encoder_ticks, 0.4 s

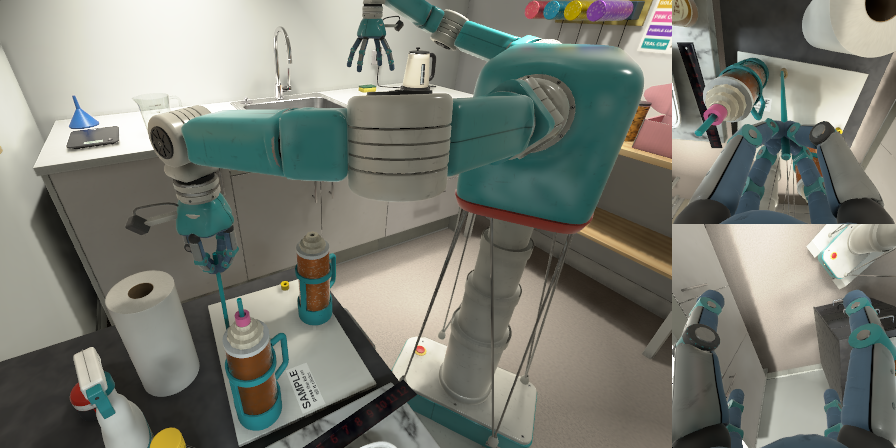R joints 93 45 -52 76 95 -115 -37, 511 -198 502, 0 0 -100, 0 100 0, 126, tips 0 -73 123, 72 0 123, 0 72 123, -72 0 123. L joints 44 95 -50 86 -81 82 23, 401 593 302, 0 0 -100, 94 33 0, 1, tips 0 6 122, 5 0 123, 0 -8 123, -9 0 124. Torso joints 490. Base. Camera 3 889 662, 43 -74 -53, -87 -50 0
3106,2562,1453,2908,3123,741,1622,126,0,-73,123,72,0,123,0,72,123,-72,0,123,2552,3124,1478,3026,1121,2983,2312,1,0,6,122,5,0,123,0,-8,123,-9,0,124,490,0,0,2048

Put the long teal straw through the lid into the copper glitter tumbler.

3106,2562,1453,2908,3123,741,1622,126,0,-73,123,72,0,123,0,72,123,-72,0,123,2647,3158,1530,3071,1150,3123,2368,0,0,-6,115,-13,0,111,-1,10,111,13,0,110,490,0,0,2048
